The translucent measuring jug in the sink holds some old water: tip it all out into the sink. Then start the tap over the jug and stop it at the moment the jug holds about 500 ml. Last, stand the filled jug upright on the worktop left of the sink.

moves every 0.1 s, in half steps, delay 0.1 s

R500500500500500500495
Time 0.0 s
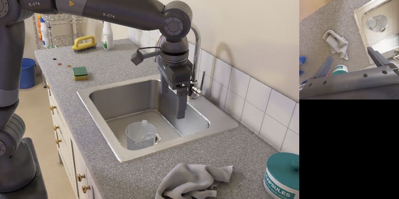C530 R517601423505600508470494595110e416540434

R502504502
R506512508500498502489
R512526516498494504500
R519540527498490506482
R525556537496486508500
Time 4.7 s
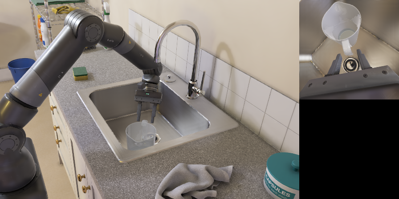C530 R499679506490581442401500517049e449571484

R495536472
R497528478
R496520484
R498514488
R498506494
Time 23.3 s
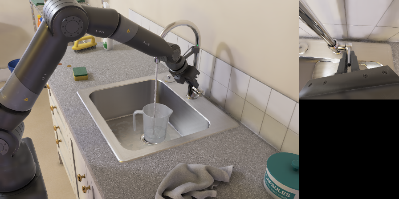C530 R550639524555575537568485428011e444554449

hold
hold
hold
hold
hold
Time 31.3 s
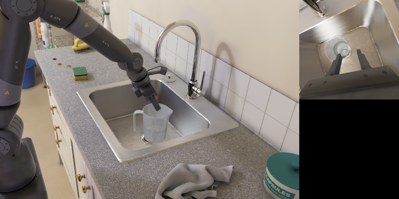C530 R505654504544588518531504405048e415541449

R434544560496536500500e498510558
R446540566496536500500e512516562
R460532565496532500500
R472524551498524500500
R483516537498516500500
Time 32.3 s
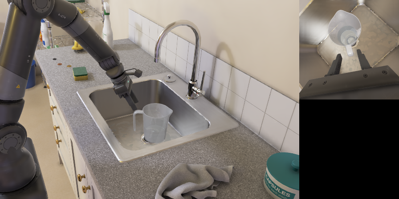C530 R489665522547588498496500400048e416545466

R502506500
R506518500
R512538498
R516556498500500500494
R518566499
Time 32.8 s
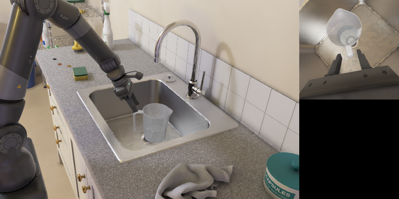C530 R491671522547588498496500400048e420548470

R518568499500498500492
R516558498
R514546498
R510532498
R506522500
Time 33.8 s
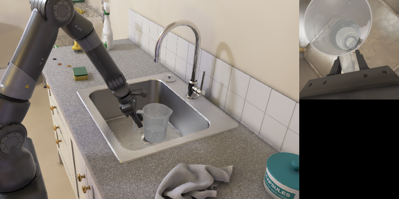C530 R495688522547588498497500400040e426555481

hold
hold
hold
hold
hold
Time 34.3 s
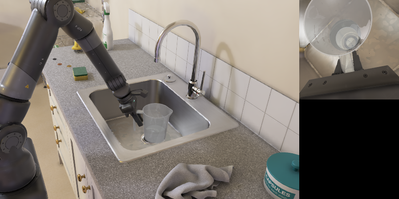C530 R495688522547588498497500400022e426555481

hold
R500494500
R500486502
R502474504
R500462508
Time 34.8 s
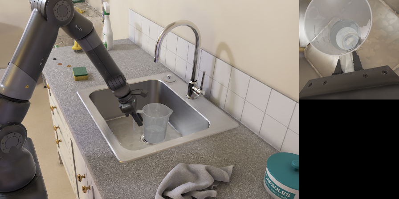C530 R495687522546589498497500400022e426554479

R498446514500496498500
R491432522500492496500
R485420530500488496500
R477416539500486496500
R473412545502482496500
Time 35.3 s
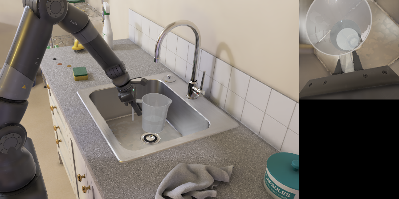C530 R493674526546589500502499400022e423550472

R468412551502478496500
R466410553500476496500
R464412557500476496500
R462416559500476496500
R462424563502476498500
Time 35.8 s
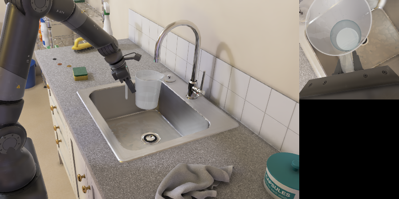C530 R484652539545589509521500402022e414544463

R456436569502474498500
R454450573502472496500
R448462578500472496500
R445472584502470496500
R441482590502470498500e511510524
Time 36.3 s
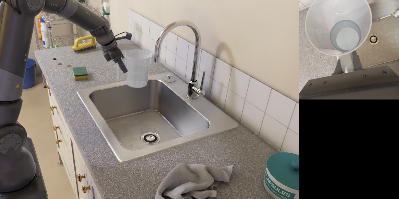C530 R473638557541589519543500410022e411543463

R439488590502470498500
R439492590502470498500
R437492590502468496500
R443496588502472496500
R445500584502476498500
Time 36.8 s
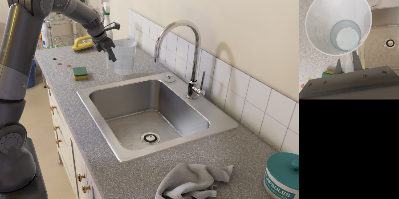C530 R457636580534589530566500425022e415547472

R454506575502480498500
R460508565504482498500
R472508551504488498500
R481508537504492498500
R487506526
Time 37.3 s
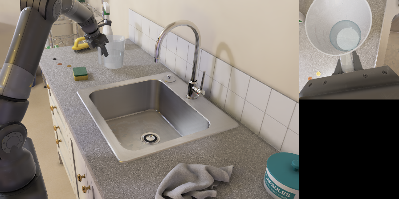C530 R445638598528589536578500438022e418553483

R492504516502498498500
hold
R500496502
R500494500504500496500
hold
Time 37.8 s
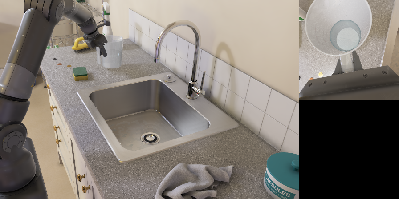C530 R443640602528589536580500440022e418555486

hold
R500504498
R500512500
R500518500
R500518500
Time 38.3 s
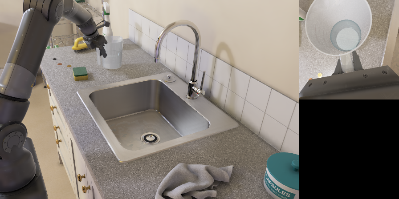C530 R443642602528589537580500439022e418555487

R500514500504498498500
R500508500
hold
hold
hold
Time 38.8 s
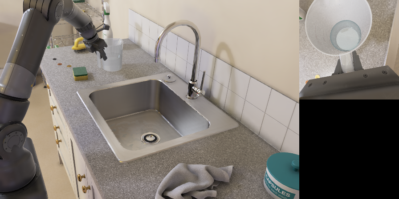C530 R443645602529587539580500440022e417555487

R500496500502500498500
hold
hold
hold
hold
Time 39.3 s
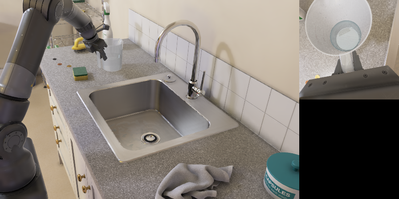C530 R443645602529587539580500440022e417555487

R500498500500500500534
hold
hold
hold
hold
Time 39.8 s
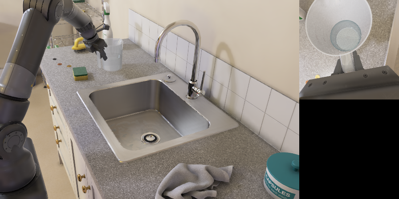C530 R443645602529587539580500440033e417555487

hold
hold
hold
R500500498500500500506
R496492494498500502500
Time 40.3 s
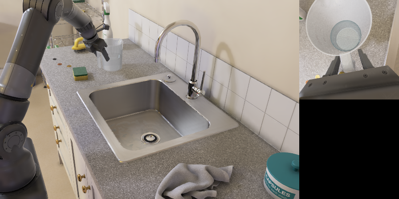C530 R443645602529587539580500440056e417555487

R492480490496500504512
R486458484
R481438477498500500506
R475418469
R475410465500500500506
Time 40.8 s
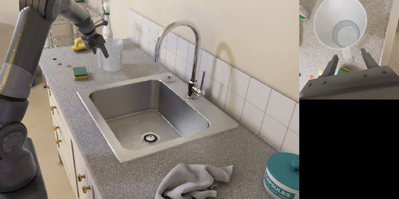C530 R440635598528588537580500440074e414550480

R473404463
R473408463
R473416467
R479430473
R487450482
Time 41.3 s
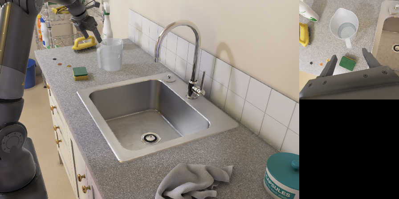C530 R433614589528588538580500440080e408544469

R492470488
R496486494
R498496498
hold
hold
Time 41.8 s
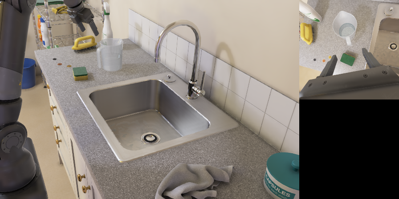C530 R431607586528588538580500440080e405542466

hold
hold
hold
hold
hold
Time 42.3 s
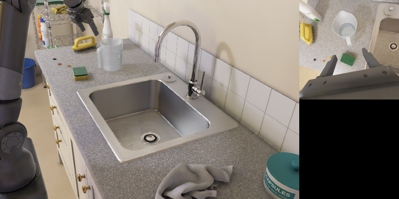C530 R431607587528588538580500440080e405542466

hold
hold
hold
hold
hold
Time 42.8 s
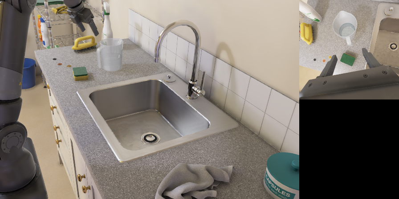C530 R431607587528588538580500440080e405542466

hold
hold
hold
hold
hold
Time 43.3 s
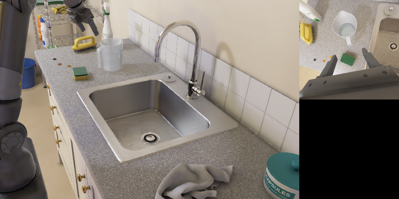C530 R431607587528588538580500440080e405542466

done
